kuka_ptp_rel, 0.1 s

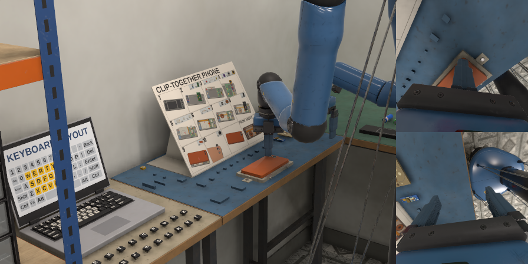R joints 0 -22 128 0 -106 -88, 291 -214 67, 0 0 -100, -100 3 0, 94. L joints -41 6 96 0 -102 160, 375 -38 33, 0 0 -100, -87 -49 -1, 0. Torso joints 772. Base. Camera -528 1428 706, 60 -73 -33, -78 -62 -3

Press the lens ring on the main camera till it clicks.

; hold
